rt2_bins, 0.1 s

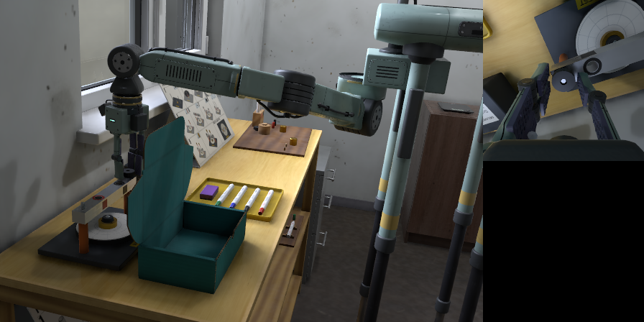R 719 418 130, 0 0 -100, 37 93 0, 37. Base. Camera 233 1385 521, 21 -92 -32, -97 -25 7

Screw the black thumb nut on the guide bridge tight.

0 128 128 128 129 128 134 210 128 128 128
